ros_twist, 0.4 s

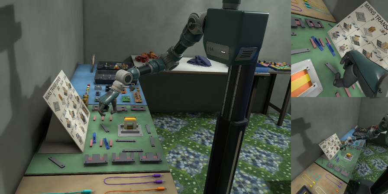R 467 -325 72, 1 0 -100, 98 20 1, 18, tips 17 23 107, 17 70 107, 6 43 74, -10 40 66, -22 39 60. Base. Camera 897 803 644, -47 -81 -35, -88 48 7

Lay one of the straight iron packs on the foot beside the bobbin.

twist: {linear: {x: 0.039, y: -0.025, z: -0.101}, angular: {x: 0.01, y: 0.02, z: -0.43}}
gripper: {position: 0.018}
thumb: {thumb_x: -0.002, thumb_y: -0.003, thumb_z: 0.002}
index: {index_x: -0.001, index_y: -0.004, index_z: 0.002}
middle: {middle_x: 0.000, middle_y: 0.000, middle_z: 0.000}
ring: {ring_x: 0.000, ring_y: 0.000, ring_z: 0.000}
little: {little_x: 0.000, little_y: 0.000, little_z: 0.000}
cmd_vel: {linear: {x: 0.000, y: 0.000}, angular: {z: 0.000}}
